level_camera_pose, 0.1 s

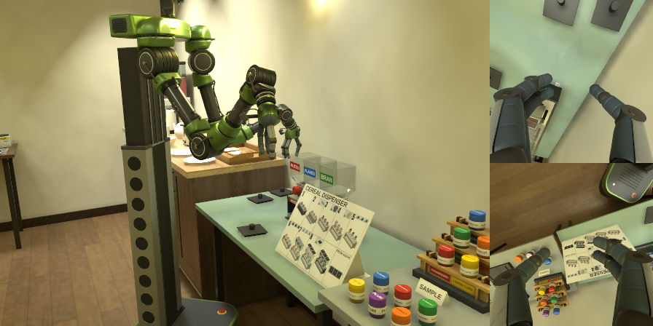R 63 273 1374, 0 100 1, -19 -1 98, 65, tips 0 -41 145, 12 40 146, -12 40 146. L 228 479 2307, -4 100 -2, 74 4 67, 55, tips 0 37 146, 12 -36 147, -12 -34 146. Base. Camera 1494, -1 22 98, 100 4 0
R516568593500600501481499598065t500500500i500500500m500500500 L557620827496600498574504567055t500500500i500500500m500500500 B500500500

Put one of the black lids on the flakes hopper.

L554630842496600499568503573041t500492500i500508500m500502500
